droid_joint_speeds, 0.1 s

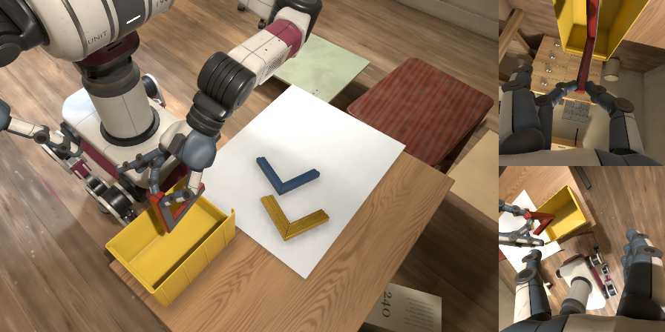R joints 170 94 68 142 108 100 -11, 401 -344 1010, 31 10 -95, -41 -88 -23, 126, tips 0 -75 145, 23 74 147, 0 74 147, -23 74 147. L joints 99 6 105 88 92 62 82, 541 -211 921, -9 -68 -73, 99 2 -14, 7, tips 0 13 144, 23 -79 145, 0 -12 146, -23 -86 142. Torso joints 107. Camera 881 -363 1485, -38 43 -82, 76 66 0

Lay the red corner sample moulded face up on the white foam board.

[0.00, -0.01, 0.00, 0.00, 0.00, -0.01, 0.00, 0.00, 0.000, 0.000, 0.000, 0.000, 0.000, 0.000, 0.000, 0.000, 0.000, 0.000, 0.000, 0.000, -0.18, 0.75, -0.02, 0.70, -0.16, -0.22, 0.53, 1.00, 0.000, 0.000, 0.000, 0.000, 0.000, 0.000, 0.000, 0.000, 0.000, 0.000, 0.000, 0.000, 0.000]
